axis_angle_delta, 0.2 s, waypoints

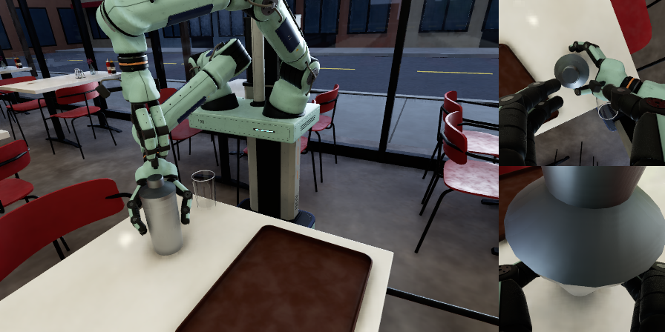R 741 120 835, 52 54 -66, 72 -69 0, 87, tips 0 -56 176, 15 52 178, -15 55 178. L 718 101 1039, 0 0 -100, -44 -90 0, 63, tips 0 44 177, 15 -42 178, -15 -42 178. Camera 1180 653 1299, -77 -46 -44, -50 87 -4

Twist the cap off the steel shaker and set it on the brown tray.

right position: -0.1 -0.1 0.0; rotation: 0.73 -0.69 0.00 3.0; gripper: 9.6; thumb: 0.0 -0.4 0.0; index: 0.0 0.7 0.0; middle: 0.0 0.4 0.0
left position: 0.3 0.3 0.0; gripper: 6.3; thumb: 0.0 0.0 0.0; index: 0.0 0.0 0.0; middle: 0.0 0.0 0.0
